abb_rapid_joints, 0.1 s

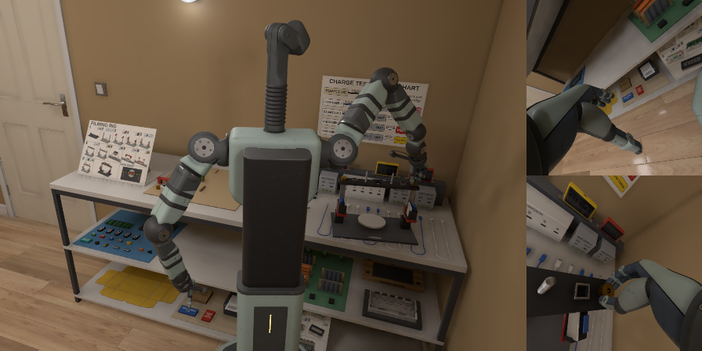R joints 148 28 -66 114 -28 10 -10, 310 -600 1008, 1 0 -100, 68 -73 0, 20, tips 13 23 104, 20 55 105, 5 55 105, -9 35 47. L joints 155 146 -44 65 -26 -1 -131, 167 303 528, 1 -2 -100, -100 0 -1, 81, tips 13 10 103, 18 -89 104, 3 -90 105, -11 -90 102. Torso joints 783. Base. Camera -1050 79 1620, 91 -4 -40, -3 -100 3
T_ROB_R: MoveAbsJ [148.0,27.7,-65.9,114.5,-28.1,10.2,-9.7], vmax, fine, tool0;
T_ROB_R: g_MoveTo 20.0;
T_ROB_R: Set_thumb [12.9,22.8,104.5];
T_ROB_R: Set_index [20.0,55.5,105.2];
T_ROB_R: Set_middle [5.3,55.4,105.1];
T_ROB_R: Set_ring [-8.6,35.5,47.1];
T_ROB_L: MoveAbsJ [154.5,146.1,-44.5,64.5,-25.9,-1.3,-130.7], vmax, fine, tool0;
T_ROB_L: g_MoveTo 80.6;
T_ROB_L: Set_thumb [12.6,10.3,103.3];
T_ROB_L: Set_index [17.7,-89.0,104.3];
T_ROB_L: Set_middle [3.4,-89.5,105.3];
T_ROB_L: Set_ring [-10.5,-90.1,102.1];
Set_torso [783.1];
Set_base [0.0,0.0,0.0];

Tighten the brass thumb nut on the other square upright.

T_ROB_R: MoveAbsJ [141.8,18.9,-56.8,116.8,-8.1,9.1,26.0], vmax, fine, tool0;
T_ROB_R: g_MoveTo 5.1;
T_ROB_R: Set_thumb [16.6,43.9,97.4];
T_ROB_R: Set_index [18.1,43.9,101.5];
T_ROB_R: Set_middle [5.0,45.4,101.1];
T_ROB_R: Set_ring [-8.6,35.5,46.9];
